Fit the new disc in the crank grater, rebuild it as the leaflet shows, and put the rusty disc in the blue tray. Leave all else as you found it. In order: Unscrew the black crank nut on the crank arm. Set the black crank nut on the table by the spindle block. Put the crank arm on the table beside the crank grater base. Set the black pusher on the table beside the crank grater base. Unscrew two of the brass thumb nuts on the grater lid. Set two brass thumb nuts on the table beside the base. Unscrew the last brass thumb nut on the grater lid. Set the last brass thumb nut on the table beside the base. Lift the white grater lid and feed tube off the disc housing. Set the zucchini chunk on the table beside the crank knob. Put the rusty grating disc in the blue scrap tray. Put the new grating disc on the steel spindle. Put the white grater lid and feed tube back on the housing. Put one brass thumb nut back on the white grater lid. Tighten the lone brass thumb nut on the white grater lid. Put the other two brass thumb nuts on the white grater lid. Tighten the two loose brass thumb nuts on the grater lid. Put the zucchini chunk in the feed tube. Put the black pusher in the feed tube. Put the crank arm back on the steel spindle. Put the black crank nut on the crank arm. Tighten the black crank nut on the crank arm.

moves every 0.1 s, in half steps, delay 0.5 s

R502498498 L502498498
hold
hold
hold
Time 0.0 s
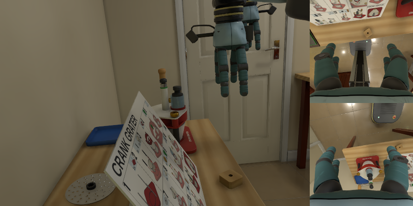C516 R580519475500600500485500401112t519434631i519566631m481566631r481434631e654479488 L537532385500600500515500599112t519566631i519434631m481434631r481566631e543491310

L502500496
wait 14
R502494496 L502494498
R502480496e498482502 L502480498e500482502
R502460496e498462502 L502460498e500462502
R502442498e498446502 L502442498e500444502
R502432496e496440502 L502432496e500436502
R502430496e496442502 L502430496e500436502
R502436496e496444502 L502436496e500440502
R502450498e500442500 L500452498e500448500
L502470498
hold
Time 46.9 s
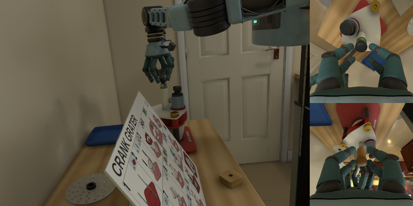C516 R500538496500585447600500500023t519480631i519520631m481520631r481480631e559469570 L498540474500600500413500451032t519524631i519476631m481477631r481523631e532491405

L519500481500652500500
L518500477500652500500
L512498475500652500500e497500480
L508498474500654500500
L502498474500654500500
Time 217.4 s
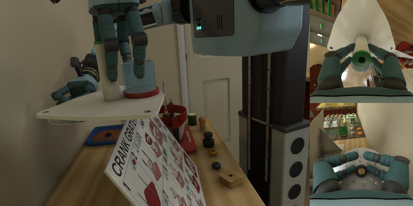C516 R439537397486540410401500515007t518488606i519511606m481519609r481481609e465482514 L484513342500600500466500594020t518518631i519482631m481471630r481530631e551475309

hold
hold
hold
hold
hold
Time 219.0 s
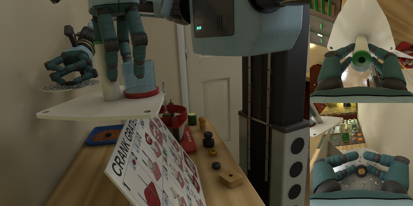C516 R439522398486540410401500515007t518488606i519511606m481519609r481481609e467467515 L484513342500600500466500594020t518518631i519482631m481471630r481530631e551475309

B438496449
B443497452
B451497459
B462498469
B476498480
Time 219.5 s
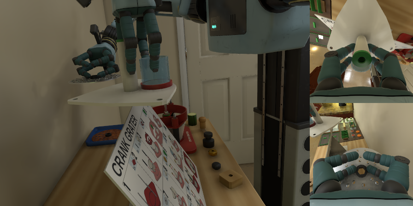C516 R456522423475540412404500527007t518488606i519511606m481519609r481481609e503467538 L494512362500600500478500598020t518518631i519482631m481471630r481530631e557475322

B490499490
B493495487
B487491476
B483490470
B487493478
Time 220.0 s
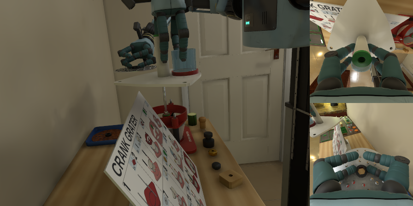C516 R479522449462540416409500541007t518488606i519511606m481519609r481481609e537466553 L507512383500600500492500600020t518518631i519482631m481471630r481530631e562475333

hold
hold
hold
hold
hold
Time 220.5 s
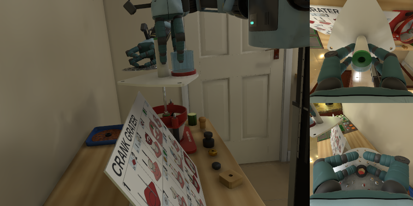C516 R483523461457541419412501547007t518488606i519511606m481519609r481481609e551467562 L507513394500600500499500600020t518518631i519482631m481471630r481530631e560475340

hold
R514494507
hold
hold
hold
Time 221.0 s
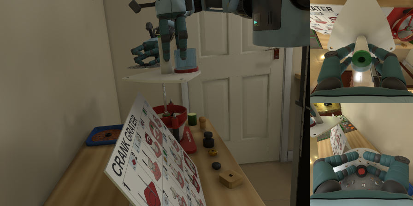C516 R483523461456541420412501548007t518488606i519511606m481519609r481481609e551467562 L507513394501600500500500600020t518518631i519482631m481471630r481530631e559475341

hold
hold
hold
hold
hold
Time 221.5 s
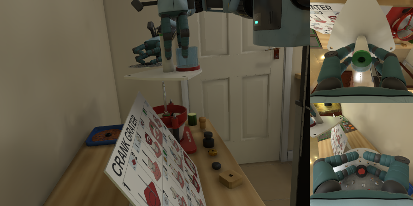C516 R485522462456540420412500548007t518488606i519511606m481519609r481481609e551467562 L508513395500600500500500600020t518518631i519482631m481471630r481530631e559475341

R518506499500488500500
R536514503500478500500
R554522506500464502500e492448471
R564530508500458500500e492468477
R566538509502452500500e487490481
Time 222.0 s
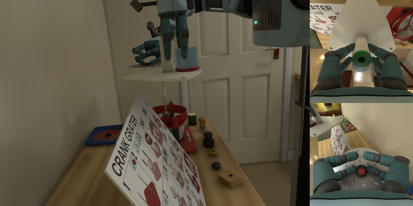C516 R485522462456540420412500548007t518488606i519511606m481519609r481481609e551467562 L508512395500600500500500600020t518518631i519482631m481471630r481530631e560475341

R564546508502452498500e483508485
R548548507502460500500e479526486
R530546504502470500500e481532491
R516532501
hold
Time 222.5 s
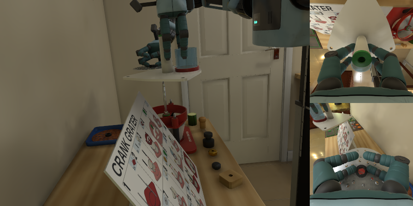C516 R493526463471539413405500532007t518488606i519511606m481519609r481481609e550460559 L508513395500600500500500600020t518518631i519482631m481471630r481530631e560475341

hold
R504498500500498500500
hold
R502498502
hold
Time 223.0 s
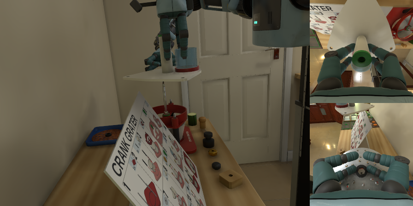C516 R500534464491540409400499510007t518488606i519511606m481519609r481481609e547465557 L508513395500600500500500600020t518518631i519482631m481471630r481530631e560475341

hold
hold
R500506498
R498514496500498498500e488518493
R498524496e486526493
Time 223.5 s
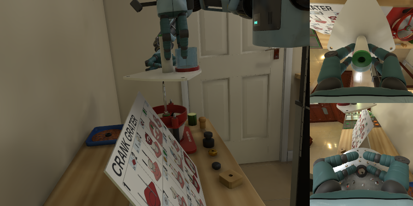C516 R500534464492540409400500509007t518488606i519511606m481519609r481481609e547465557 L508513395500600500500500600020t518518631i519482631m481471630r481530631e560475341

R500532498e488534497
R502538500
R502544500
R502562500e488552495
R502580500e486570493
R504598502e487580489 Le498498502
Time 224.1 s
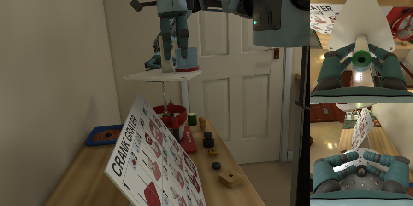C516 R500537463493540409400500508007t518488606i519511606m481519609r481481609e546468557 L508513395500600500500500600020t518518631i519482631m481471630r481530631e560475341

R504604502e487582483
R504596502
R504580500
R504558500502500502500
R504540500
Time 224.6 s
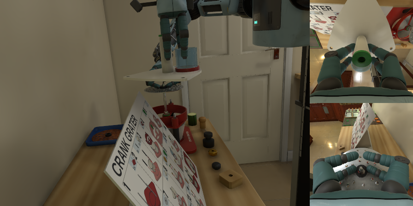C516 R500549463494540409400501507007t518488606i519511606m481519609r481481609e543479556 L508513395500600500500500600020t518518631i519482631m481471630r481530631e560475341

R504528502
R502520502
R502514502
R502510500500500500500
hold
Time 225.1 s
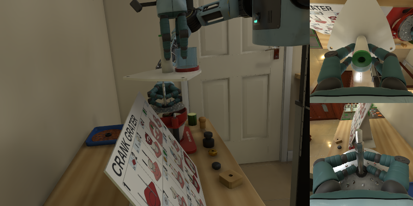C516 R500565463494540409400500507007t518488606i519511606m481519609r481481609e542490552 L508513395500600500500500600020t518518631i519482631m481471630r481530631e560474341

hold
R502500500
hold
hold
hold
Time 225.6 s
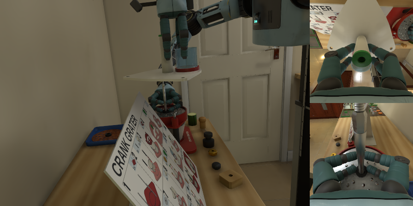C516 R500569463493541409400500507007t518488606i519511606m481519609r481481609e542493551 L508513395500600500500500600020t518518631i519482631m481471630r481530631e560474341

hold
R502498502
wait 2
Rt500499501i500501500m500493496r500507496
R502496502t500494502i500506502m500498498r500502498
Rt500489503i500512503m500504500r500496500
Rt500489503i500513504m500506501r500494501
Rm500506501r500494501
R502498500m500504501
Ri500502500m500501500r500498500
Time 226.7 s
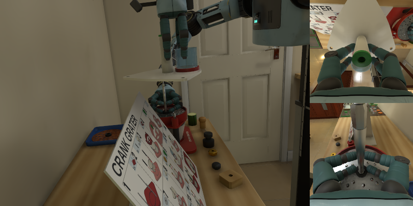C516 R500570463494541409400500507008t518487606i519511606m481519609r481481609e541493551 L508513395500600500500500600020t518518631i519482631m481471630r481530631e560474341

hold
R502492500
R502478500
R503464510
R504458526e516474529
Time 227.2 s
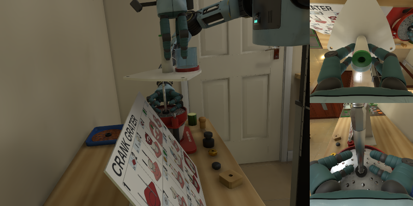C516 R500569463494541409400500507034t518475610i519525610m481525610r481474610e541492552 L508513395500600500500500600020t518518631i519482631m481471630r481530631e560474341

R505456544502498504500e525474540
R506460555501496510500
R508462555506486526500e535478545
R507468549512474551500e530482536
R507472541519462572500e534488536
R505474536524454586500
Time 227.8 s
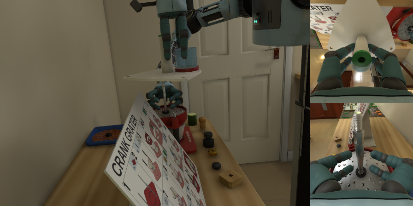C516 R500564465493541409400500507034t518475610i519525610m481525610r481475610e543488555 L508513395500600500500500600020t518518631i519482631m481471630r481530631e560474341

R508476535526450590500
R506478534526446592500
R508478535524442590500 L503498512
R508480535524440588500 L502500534
R507482537524438586500 L499502566
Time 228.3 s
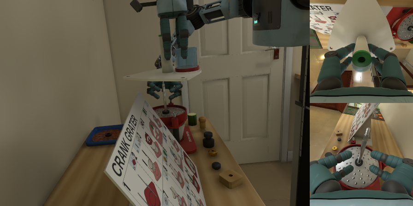C516 R501558475494546411404472493034t518475610i519525610m481525610r481475610e550485564 L508513395500600500500500600020t518518631i519482631m481471630r481530631e560474341

R507484539526438586500 L499504600
R509488541524436584500 L497506628
R509490541524432582500 L498508644
R509494539524430580500 L499510650
R509498539525428578500 L499512650
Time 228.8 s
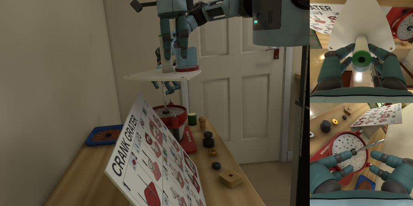C516 R502554481494555417441431458034t518475610i519525610m481525610r481475610e554482568 L508513397500600500500500600020t518518631i519482631m481471630r481530631e559474341

R511500537525426576500 L500514648
R511504537525424574500 L500514648
R511508537525422572500 L500518648
R512512535525422570500 L500520648
R510516533523420570500 L498526642
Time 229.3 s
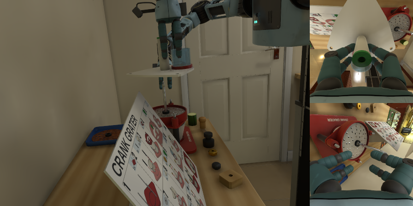C516 R503552490494566425517427434034t518475610i519525610m481525610r481475610e560479572 L507515423500600499500501600020t518518631i519482631m481471630r481530631e542473359

R510518533523418568500 L499532630502498502500
R510520531523414566500e504502500 L501536604
R510522529524414562500e498500498 L501538568
R510524525524412560500 L501530536
R508526523524410558500 L501518512
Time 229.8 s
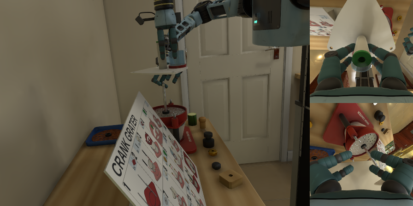C516 R505554498495575435578462451034t518475610i519525610m481525610r481475610e564480574 L506518452501600499500501600020t518518631i519482631m481471630r481530631e532473384

R508526523524408556500
R508528523522408554500
R508530523522406552500
R508530523523404550500
R509532521523404546500e486502493 L502498498
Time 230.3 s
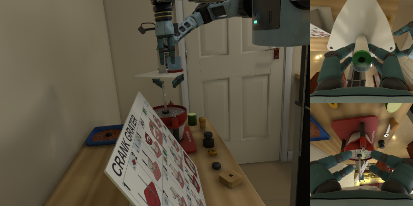C516 R506559504496583444600507503034t518475610i519525610m481525610r481475610e565481575 L506525470500600499499501600020t518518631i519482631m481471630r481530631e531476397

R507530519523402544500e485500491
R507532519521402542500e485500491
R507532519521400540500
R507534517521398538500
R507534517522398534500
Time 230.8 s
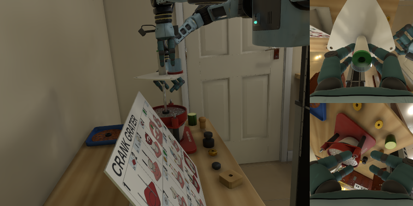C516 R507565509497589455570534563034t518475610i519525610m481525610r481475610e564482574 L506526470500600500499500600020t518518631i519482631m481471630r481530631e531476398

R507534515520398531500
R507534515520396527500
R507534515520396525500
R507534515520394523500e477504484
R507536513521394521500e479510484 Le500496504
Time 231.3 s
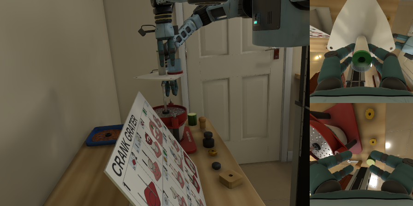C516 R508572513498594467504533594034t518475610i519525610m481525610r481475610e562483573 L506526470500600500499500600020t518518631i519482631m481471630r481530631e531476398

R507536513521394519500e481518485
R507536513519394515500e479520483
R507536511519394511500e479514483
R505536510519394509500e473510478
R505536510520394507500
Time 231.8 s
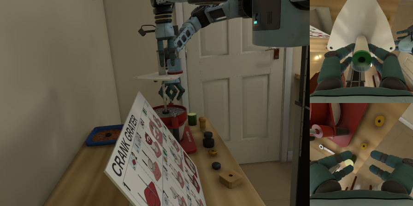C516 R509579517499598479436515575034t518475610i519525610m481525610r481475610e558484570 L506526470500600500499500600020t518518631i519482631m481471630r481530631e531476398

R503532508518404505500e479516481
R504526506514422503500e489520487
R504518504510446501500
hold
hold
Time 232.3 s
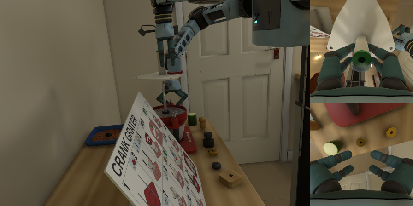C516 R510587520500600492401501514034t518475610i519525610m481525610r481475610e554487567 L506526470500600500499500600020t518518631i519482631m481471630r481530631e531476398

hold
hold
R502498498500500500500
hold
hold
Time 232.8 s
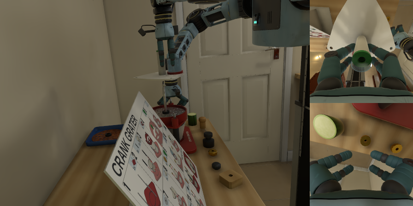C516 R510592521500600500405500470034t518475610i519525610m481525610r481475610e553490565 L506526470500600500499500600020t518518631i519482631m481471630r481530631e531476398

hold
hold
R502498496 L502498496
L502498494
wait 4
Rt500498502i500502502m500501502r500499502
Rt500490511i500509511m500509511r500491511
Rt500478519i500524520m500524520r500476520
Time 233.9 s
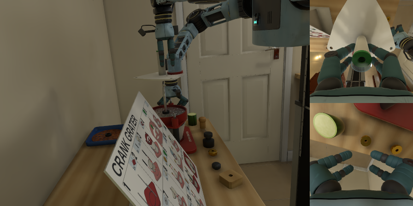C516 R510592521500600500405500470034t518475610i519525610m481525610r481475610e552490565 L505526470500600500499500600020t518518631i519482631m481471630r481530631e531476397

Rt500466518i500532519m500532519r500468519
Rt500473510i500527511m500527511r500473511
Ri500520503m500520503r500480503
Rt500493499
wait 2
Rt500511500i500489500m500489500r500511500 L502508496
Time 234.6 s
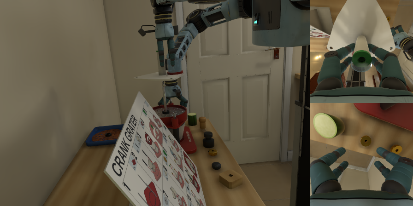C516 R510592521500600500405500470090t519445631i519551630m481551630r481448630e552490565 L505526470500600500499500600020t518518631i519482631m481471630r481530631e531476397

Rt500513500i500488500m500488500r500512500 L502518496
Rt500512500i500489500m500489500r500511500 L502530496500498500500
Rt500511499i500490499m500489499r500510499 L502538498
Rt500512500i500489500m500489500r500510500 L502550498
Rt500512500i500489500m500489500r500510500 L504560498
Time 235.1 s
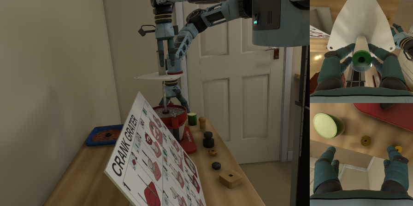C516 R510592521500600500405500470110t519437631i519564632m481564631r481436632e552490565 L505526470500600500499500600020t518518631i519482631m481471630r481530631e531476397

Rt500513500i500488500m500488500r500511500 L504572498
Rt500512500i500489500m500489500r500511500 L502578498
Rt500505500i500489500m500489500r500511500 L504572498
Rt500505500i500490500m500494500r500511500 L502558496
Ri500495500m500495500r500505500 L504544498
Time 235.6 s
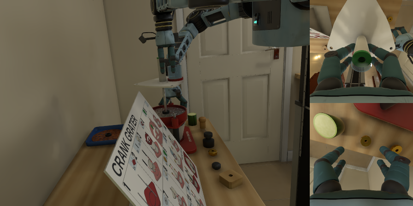C516 R510592521500600500405500470071t519458631i519546631m481545631r481453632e552490565 L505535469500600500498500600020t518518631i519482631m481471630r481530631e531480397

Ri500496500m500496500r500505500 L502536496
Rt500503500i500494499m500493499r500506499 L504530498
Rt500501500i500499499m500499499r500501499 L502526498
Rm500499500r500501500 L502518498
Rt500499500i500501500r500499500
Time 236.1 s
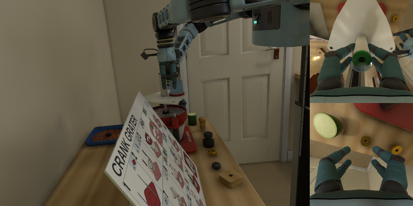C516 R510592521500600500405500470045t519470631i519531631m481533631r481468632e552490565 L505548469500600500498500600020t518518631i519482631m481471630r481530631e531486397

hold
hold
hold
hold
L502500498
